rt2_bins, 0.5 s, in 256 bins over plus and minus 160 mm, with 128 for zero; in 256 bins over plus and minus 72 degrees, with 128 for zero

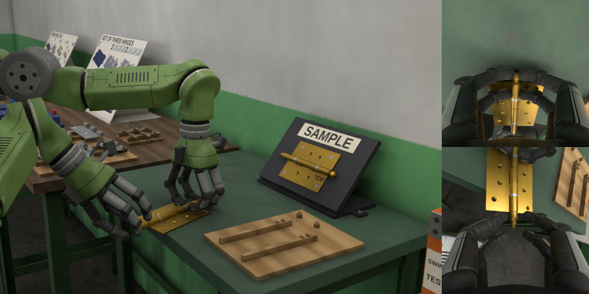R 351 -87 16, 59 -26 -76, 27 -83 48, 23, tips 18 -20 146, 18 20 147, -18 20 147, -18 -20 147. L 498 -45 0, -3 -1 -100, 29 -96 0, 4, tips 18 11 130, 18 -9 130, -18 -11 130, -18 12 130. Base. Camera 25 -913 415, 50 82 -28, 85 -53 0

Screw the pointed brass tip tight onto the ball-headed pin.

0 129 125 125 149 176 120 209 128 128 128 128 128 128 128 128 128 128 128 128 128 128 128 128 128 128 255 128 128 128 128 128 128 128 128 128 128 128 128 128 128 128
